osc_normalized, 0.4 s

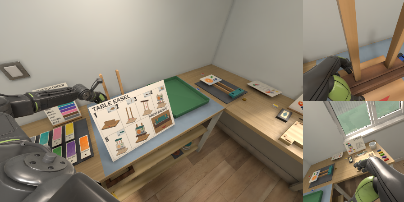R 391 -300 463, 67 51 -54, 57 -82 -5, 96, tips 15 -12 123, 21 106 124, 4 106 125, -13 107 122, -28 104 102. L 467 576 98, 33 -40 -86, -52 -83 19, 64, tips 15 -7 124, 23 -86 125, 6 -87 126, -10 -40 65, -22 -39 59. Base. Head 29 41. Camera 95 41 627, 66 36 -66, 48 -88 0

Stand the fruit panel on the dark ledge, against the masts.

[0.000, 0.000, 0.000, 0.000, 0.000, 0.000, -1.00, 0.000, 0.000, 0.000, 0.000, 0.000, 0.000, 0.000, 0.000, 0.000, 0.000, 0.000, 0.000, 0.000, 0.000, 0.000, -0.092, 0.104, 0.251, -0.007, 0.011, 0.015, -0.32, 0.000, 0.000, 0.000, 0.000, 0.000, 0.000, 0.000, 0.000, 0.000, 0.000, -0.001, 0.008, 0.000, 0.000, 0.000, 0.000, 0.000, 0.000, 0.000, 0.000]
